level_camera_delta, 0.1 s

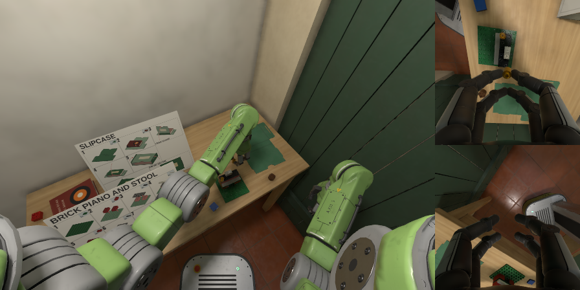R 387 744 233, 2 100 0, -34 1 -94, 25, tips 19 -21 146, 18 20 147, -18 20 146, -18 -20 146. L 85 698 419, 0 100 0, -51 0 86, 10, tips 19 12 146, 18 -14 146, -18 -5 145, -18 6 145. Base. Head 0 55. Camera 865, 0 82 57, 100 0 0

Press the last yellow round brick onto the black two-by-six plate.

R500500500500500500499t500500500i500500500m500500500r500500500 L524527489500509499490t500489495i500516494m500515493r500486493 B500500500 E501500
